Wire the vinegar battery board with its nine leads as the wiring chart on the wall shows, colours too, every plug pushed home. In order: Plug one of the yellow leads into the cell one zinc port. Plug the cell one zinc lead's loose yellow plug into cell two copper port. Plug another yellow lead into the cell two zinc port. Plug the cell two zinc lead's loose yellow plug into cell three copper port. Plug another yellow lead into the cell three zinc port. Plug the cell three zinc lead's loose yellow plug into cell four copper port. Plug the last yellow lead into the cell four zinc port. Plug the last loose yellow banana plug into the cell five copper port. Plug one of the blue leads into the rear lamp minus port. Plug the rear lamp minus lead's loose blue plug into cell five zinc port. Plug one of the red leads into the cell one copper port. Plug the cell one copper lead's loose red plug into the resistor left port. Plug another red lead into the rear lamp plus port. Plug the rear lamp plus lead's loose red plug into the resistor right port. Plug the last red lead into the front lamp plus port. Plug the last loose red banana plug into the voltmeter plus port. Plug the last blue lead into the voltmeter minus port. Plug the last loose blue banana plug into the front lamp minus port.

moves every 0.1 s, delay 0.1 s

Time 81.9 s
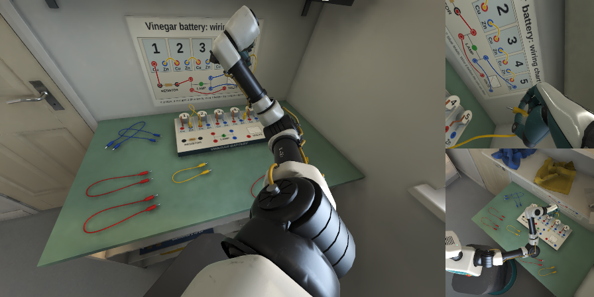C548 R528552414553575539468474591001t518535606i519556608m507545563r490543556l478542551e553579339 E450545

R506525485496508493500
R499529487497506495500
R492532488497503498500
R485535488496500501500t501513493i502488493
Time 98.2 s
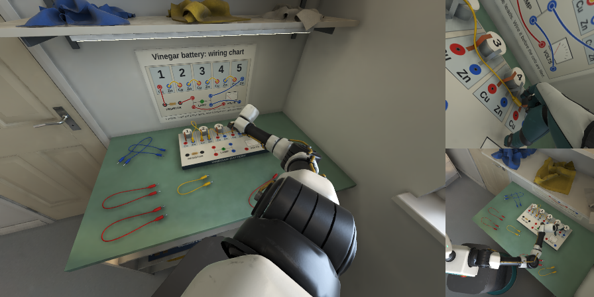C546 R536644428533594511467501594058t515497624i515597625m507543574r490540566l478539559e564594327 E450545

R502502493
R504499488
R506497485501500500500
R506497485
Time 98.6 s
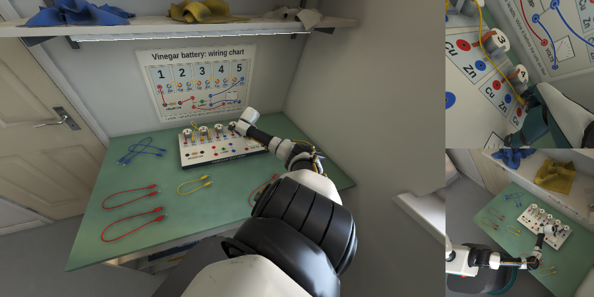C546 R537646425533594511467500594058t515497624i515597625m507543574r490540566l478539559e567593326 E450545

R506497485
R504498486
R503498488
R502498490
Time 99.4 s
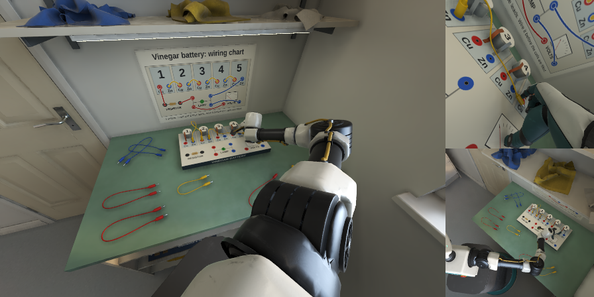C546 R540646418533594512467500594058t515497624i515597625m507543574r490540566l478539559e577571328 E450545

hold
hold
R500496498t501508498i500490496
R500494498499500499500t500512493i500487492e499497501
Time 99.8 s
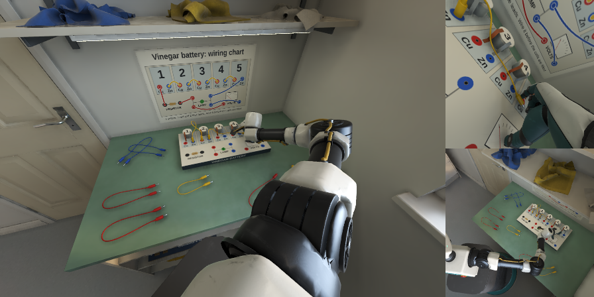C546 R540646418533594511467500594058t515497624i515597625m507543574r490540566l478539559e577571328 E450545

R499490499498501498500t500513488i501486485e498499501
R499485501498503497500t500511485i501489486e498508499
R499480506500505498500t501512489i501490491e494526496
R497477511501507500500t501512494i501490497e488539495
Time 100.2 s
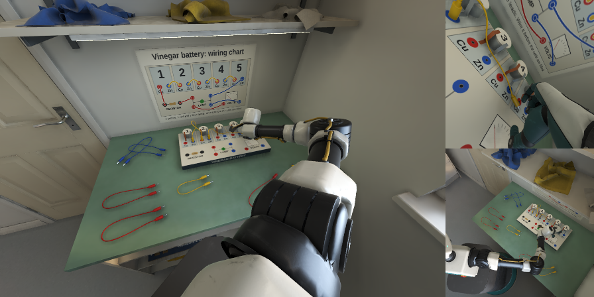C546 R540642419536593509470503595031t516514610i516577609m507543574r490540566l478539559e577570329 E450545

R496477514502508501500t501510498i501494500
R496481517502508501500t501508499i501495500
R495484520502508501500t500502499i500498499
R494492518501506500500t500502498i501491497m500500498r500500499l501500499
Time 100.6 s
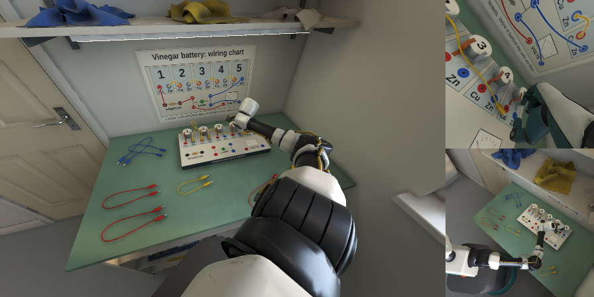C546 R538634426535594507481500598015t517526607i517569608m507543574r490540566l478539559e569586328 E450545

R495503511500503499500t500499500i500497500m500501500r500500501l501500500
R497508504t501501501i500500501r500500501
R499505500t501508498i501493498m500500499r500500499l500500499
Rt500501500i500501500m500500501r500501500l500500501
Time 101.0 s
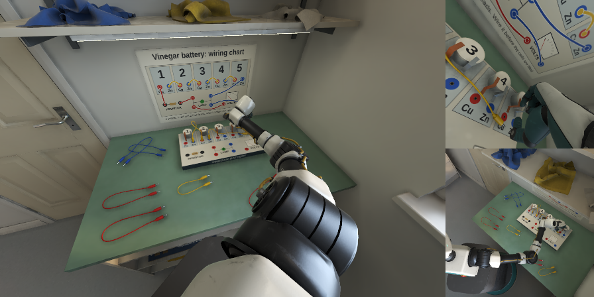C546 R537635430535593505485501599012t517527606i518565607m507544574r490540566l479539559e557596330 E450545

Rr500500501l500500501
Rr500500501l500500501
hold
hold
R501500497500501498500
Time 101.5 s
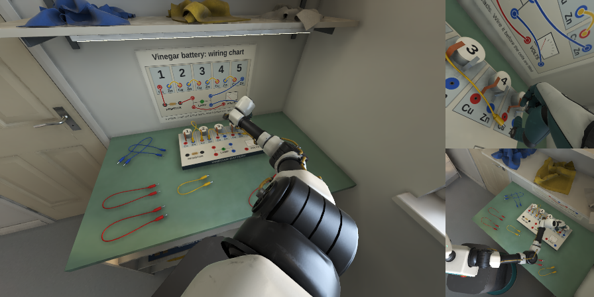C546 R537635430535593505485500599012t517528606i518566607m507544574r490540566l479539560e556596330 E450545

R502503494501501496500
R501508490501502491500
R501512488501504486500
R500517489502504484500
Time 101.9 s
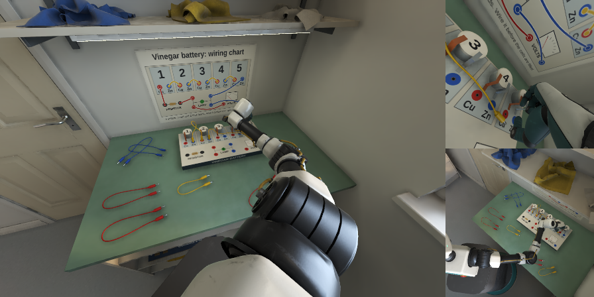C546 R538637429542591505487500599012t517528606i518566607m507544574r490540566l479539560e555599329 E450545

R500519491502503486500
R499518494501502491500
R499514496
R500508496
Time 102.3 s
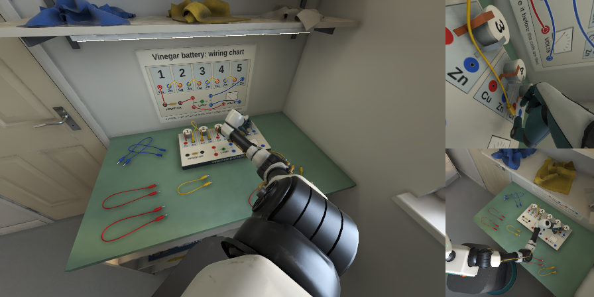C546 R538645425558581505491500600012t517528606i518566607m507544574r490540566l479539560e546608325 E450545

R501505494
R501502493
R500502494
R500503496
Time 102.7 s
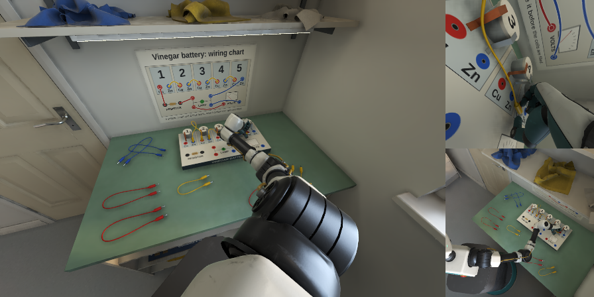C546 R538648424558581505492500600012t517528606i518566607m507544574r490540566l479539560e546609324 E450545

R499504498
R500503499
hold
Ri500500501
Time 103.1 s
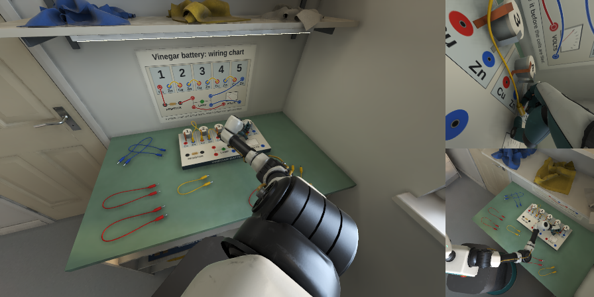C546 R539650423558581505491500600012t517528606i518566607m507544574r490540566l479539560e546610323 E450545

hold
Rt501505500i500496501
hold
Ri500495500
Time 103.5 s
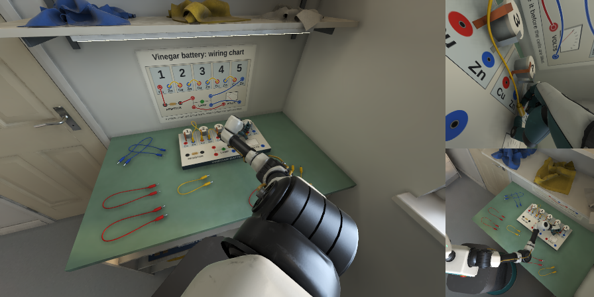C546 R538650423558581505491500600009t517530606i518564608m507544574r490540566l479539560e546610324 E450545

Rt500502500i501495500
Ri501495500
Rt500502500i501495500
Rt500503500i500496500
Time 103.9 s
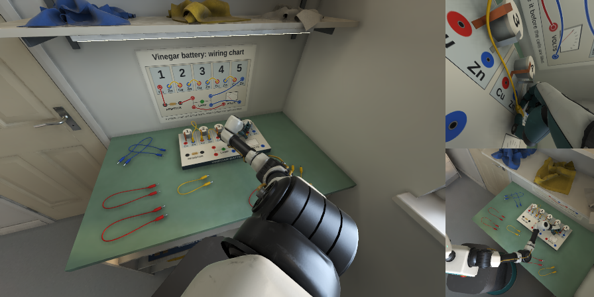C546 R538650424558581505491500600003t517533606i519559607m507544574r490540566l479539560e546610324 E450545

Rt500501499i500499499m500500499r500500499l500500499
Rt501504497i501496497m500500497r500500497l501500498
Rt501507496i501493496l501500497
Rm500500497r500500497
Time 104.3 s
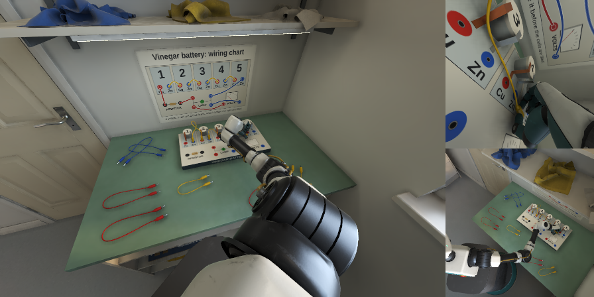C546 R539650423558581505491500600002t517534606i519558607m507544572r490540565l479539558e546610324 E450545

Rt501508497i501492497m500500497r500500497l501500497
Rm500500497r500500497
Rm500500497r500500497l500500498
Rt501508496m500500497r500500497l500500498
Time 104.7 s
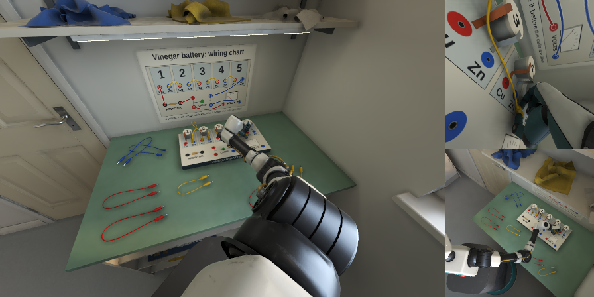C546 R539650423558581505491500600002t517534606i518558607m507544568r490540561l479539555e546610324 E450545

hold
R500499498m500500497r500501497l500501498
R500497498
R500492498m500500497
R500484499t501507497i501494497m500501498r499501499l500501499
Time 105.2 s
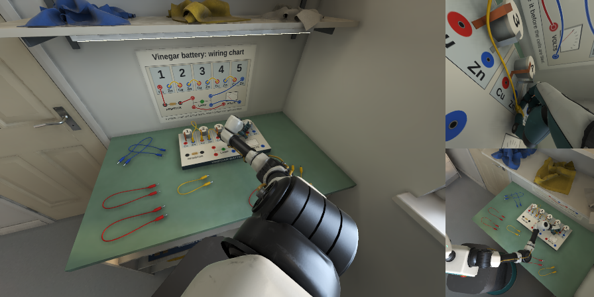C546 R539650423558581505492500600002t517534606i518558607m507544565r491541557l479540552e546610323 E450545

R496470499504503505500t501504498i501496498
R491457497507506511500t501503499i501497499r499502499l500501499
R483454496511510519500m500500501l500501500
R476459496514513525500t500503498i500496498r500501500
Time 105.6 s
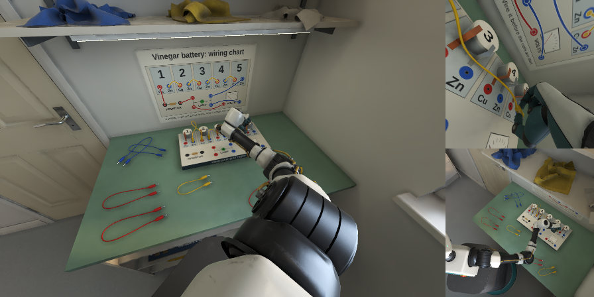C546 R536637423550587508498493600003t518534606i519558608m507545563r490542556l478541551e552605325 E450545

R471471495515515528500i500497498
R467482495514516529500
R465491495513515531500
R465495496512515532500r500500501
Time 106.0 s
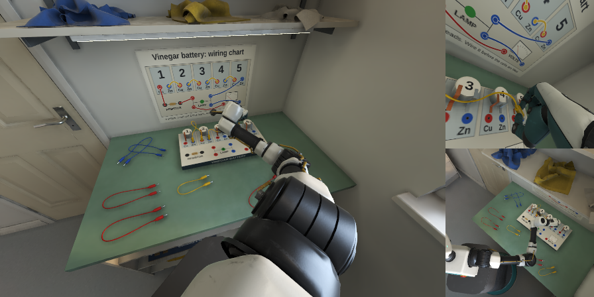C546 R521627422514597520526477594002t518534606i518558607m507545564r490543556l478542552e558600326 E450545

R466499495510515531500
R464501495509515532500
R461506495508514533500
R461512495507514532500
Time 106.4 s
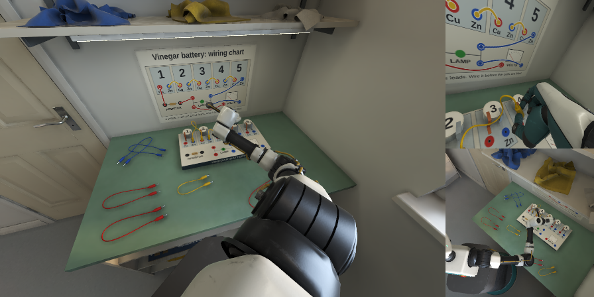C546 R505627421476591535555483582002t518534606i518558607m507545564r490543557l478542552e556606323 E450545

R469523496505512526500
R481531497504508519500
R492528498502504510500
R498518498
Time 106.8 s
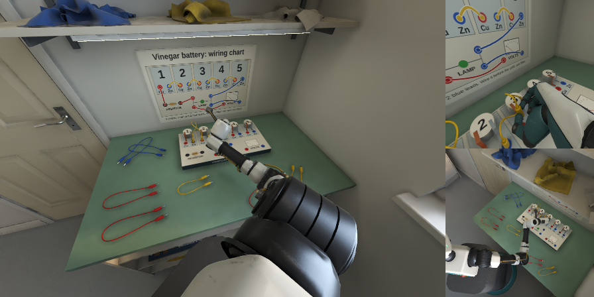C546 R494638420453576546569499572002t518534606i518558607m507545564r490543557l478542552e547616317 E450545

R500508499
R500505499500500500500
hold
hold
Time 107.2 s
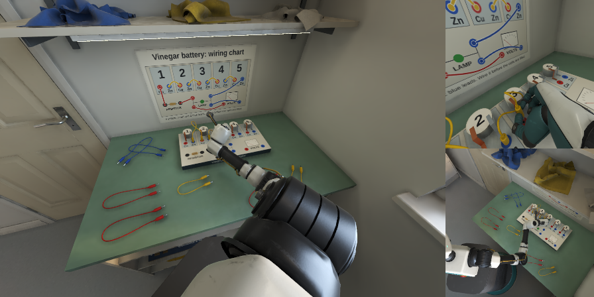C546 R493642420453575546570500572002t518534606i518558607m507545564r490543557l478542552e545618315 E450545

hold
R500501499
R500504499
R500505499
R500505499
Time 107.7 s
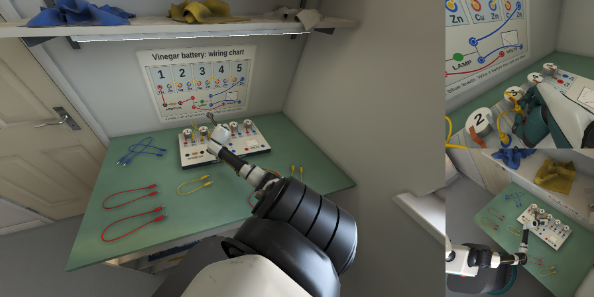C546 R493643420453575546570500572002t518534606i518558607m507545564r490543557l478542552e545618314 E450545

R500504499
R500503498
R500502498
R500502498
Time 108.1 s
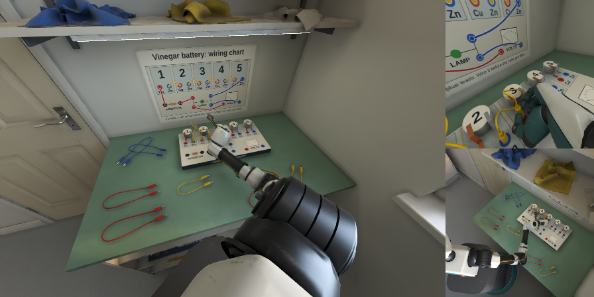C546 R493646420453575546570500572002t518534606i518558607m507545564r490543557l478542552e545619313 E450545

hold
Rt500504498i501496498r500500499
Ri501495498
Rt500505498i501494498m500500499
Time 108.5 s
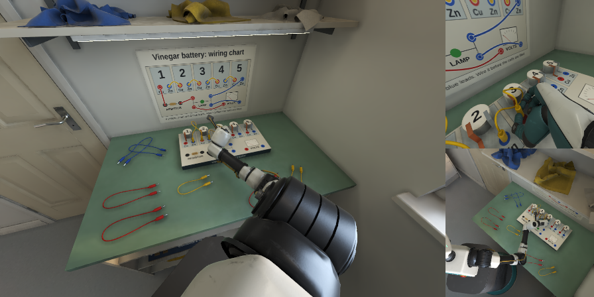C546 R493646420453575546570500572002t518534606i518558607m507545564r490543557l478542552e545619313 E450545

Rt500506497i501493497
Rt500507497l500500499
Rt500508496i501492496r500501499
hold
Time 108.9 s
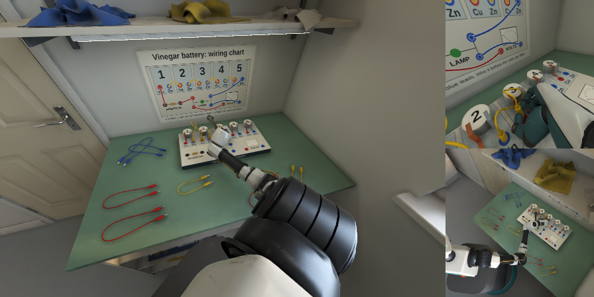C546 R493646420453575546570500572002t518534606i518558607m507545563r490543557l478542551e545619313 E450545

R501500497498500497500
R502500495496500494500
R502501494495500493500
R502501495496500494500
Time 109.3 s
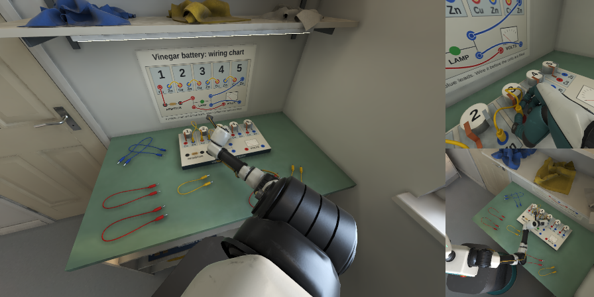C546 R494646419456578544570499572002t518534606i518558607m507545563r490543556l478542551e544619314 E450545

hold
hold
hold
R500501498t500510495i502490495l501500501
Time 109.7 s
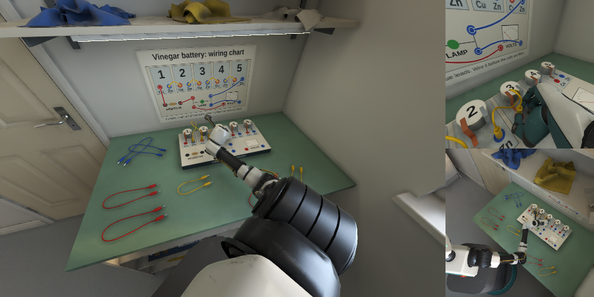C546 R495647418460581542570497572002t518534606i518558607m507545563r490543556l478542551e543619314 E450545

R500503498t501517490i504484490m500500501r500499501
R500504499t502522486i505479485
R500504499t502522486
R500505499t502523486i505478485m500500499r500501499
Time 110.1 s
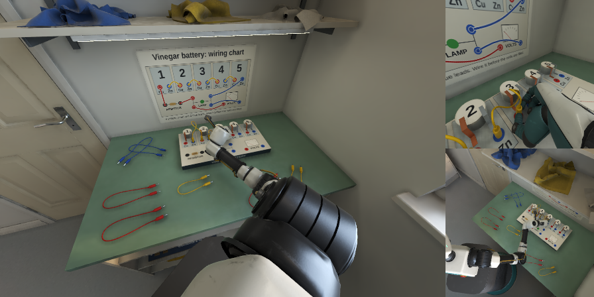C546 R495647418460581542570497572002t518534606i518557607m507545564r490543557l478542551e543619314 E450545

R500505499t502523485
R500505499l500500499
R500507498
R500508498
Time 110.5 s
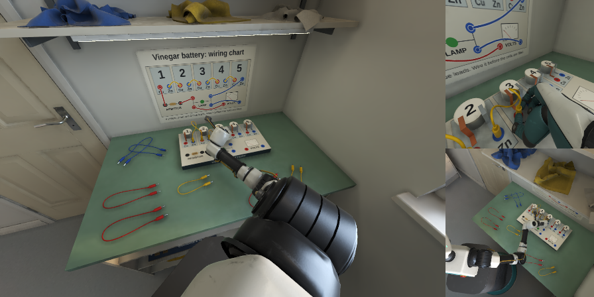C546 R495648418460581542569497572002t518534606i518557608m507545563r490543556l478542551e543620314 E450545

R500510499
R500511498
R500512498
hold
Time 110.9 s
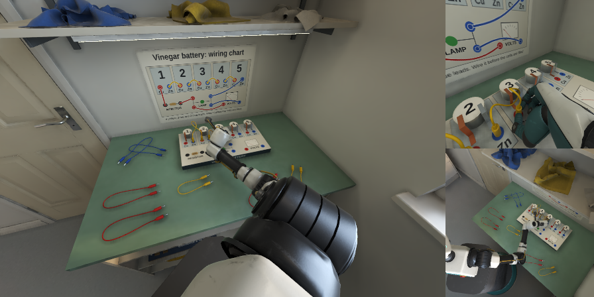C546 R495649418460581542569497572002t518534606i519557608m507545563r490543556l478542551e542620314 E450545

hold
R500504498t501518490i504483489
R500500498t500506497i501493497
Rt500499500i500501500
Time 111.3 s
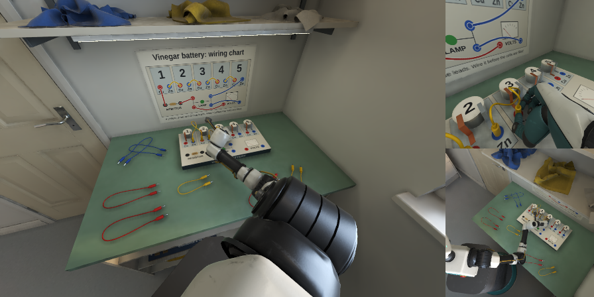C546 R495650418460581542569497572001t518535606i518557608m507545563r490543556l478542551e543620313 E450545

R500499498t500496501i500503500
R500498498t500494501i499506500
R501495497t500493501i499509500m500499505r500498503l500499503
R503491495t499497499i499506500m500498507r500499503
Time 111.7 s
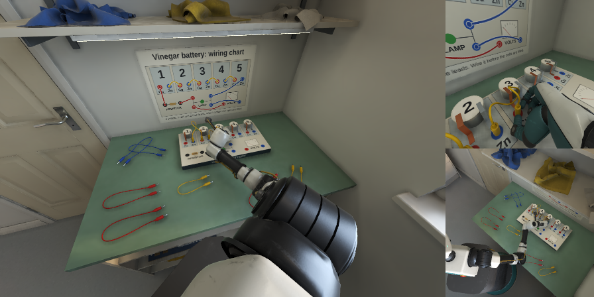C546 R495650417460582542570498572009t518530607i518562608m507545563r490543556l478542551e543620313 E450545

R506486491499499498500m500498507r500498506l501498506
R507482480498494492500m499500506r500499503l501499503
R507482470497487486500m499501504
R503487468495480479500m500501503r500500502l500500502
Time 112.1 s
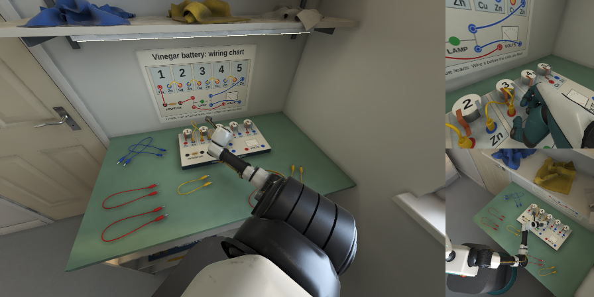C546 R498645411464585538565494576012t517528606i517566608m506543572r490541561l479539556e549618313 E450545

R499492471493476474500
R496496475493474472500m500500501
R495499476493474472500r500500502l500500502
R494501475493475473500
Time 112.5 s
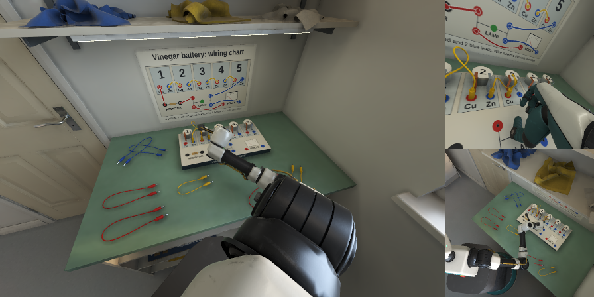C546 R499643399488597521531483594012t517528606i517566608m506543574r490541563l478539558e555616312 E450545

R494500476494477476500r500500502
R496500479495483482500r500499501l501500501
R497500483497489489500r500499501
R498500490499495495500
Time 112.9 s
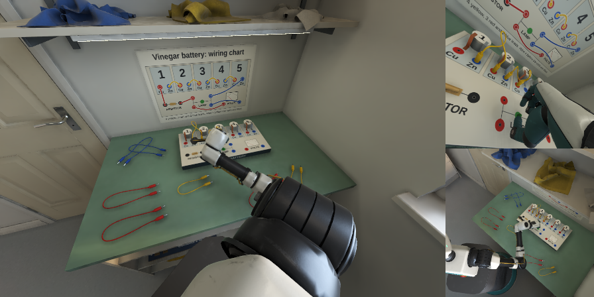C546 R498643390513598513498487599012t517528606i517566608m506543574r490540566l479539560e552620309 E450545

hold
hold
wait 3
R499499500
hold
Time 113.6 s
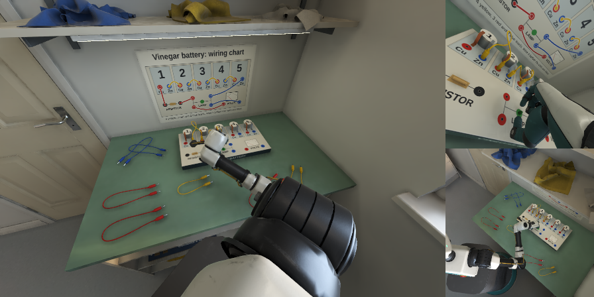C546 R498644388515598513495487599012t517528606i517566608m506543574r490540566l479539560e551621307 E450545

hold
hold
B496502504
B486506516
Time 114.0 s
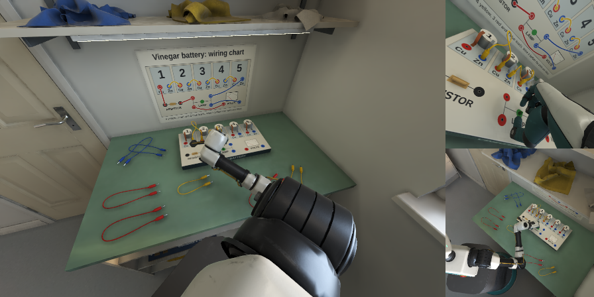C546 R498644389515598513495487599012t517528606i517566608m506543574r490540566l479539560e551621307 E450545

B472511533
B459516547
B450519556
B448520558
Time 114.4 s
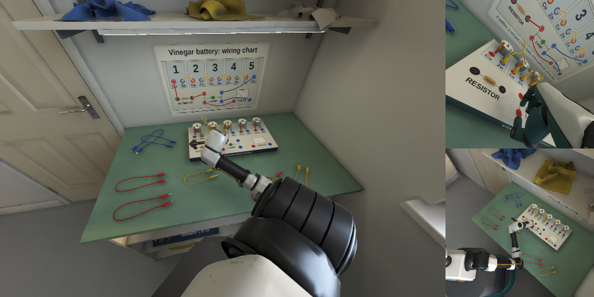C546 R498644387515598513495487599012t517528606i517566608m506543574r490540566l479539560e553621307 E450545

B452518553
B462515543
B476509528
R497502504499500499500
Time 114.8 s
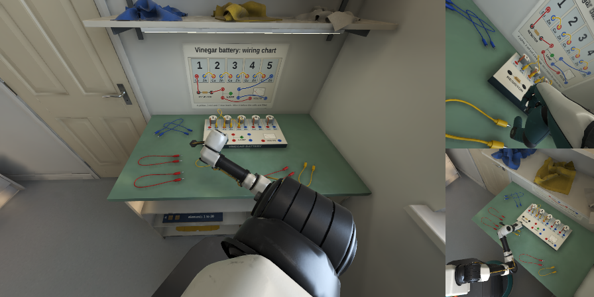C545 R497643390515598514495487599012t517528606i517566608m506543574r490540566l479539560e550622311 E449545

hold
R497500502
hold
hold
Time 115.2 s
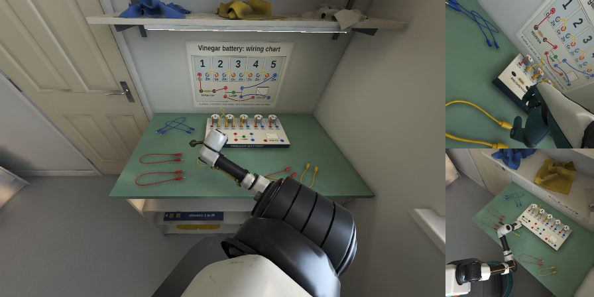C546 R498644389516598513495488599012t517528606i517566608m506543574r490540566l479539560e550622306 E450545

hold
hold
hold
hold
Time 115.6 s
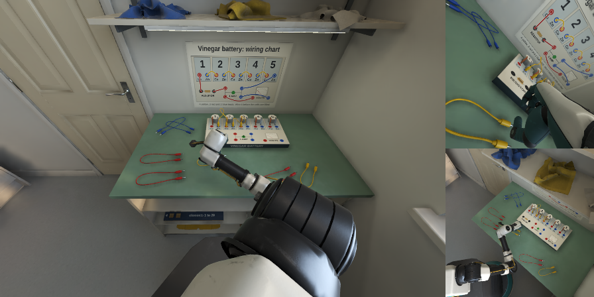C546 R498644389516598513495488599012t517528606i517566608m506543574r490540566l479539560e550622308 E450545

R501496495499498497500
R504493488497495493500
R507492482495490488500
R508495479493487484500
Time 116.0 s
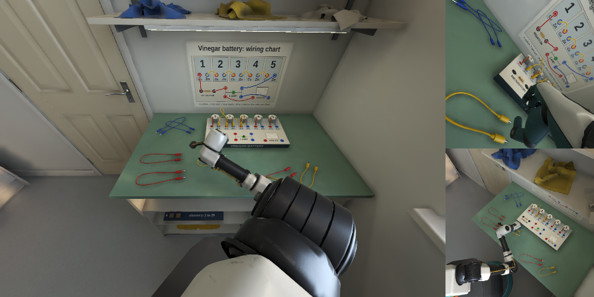C546 R499642385522597511489491599012t517528606i517566608m506543574r490540566l479539560e551621307 E450545

R506503484494490487500
R503509492497495494500
R501508497499498498500
hold
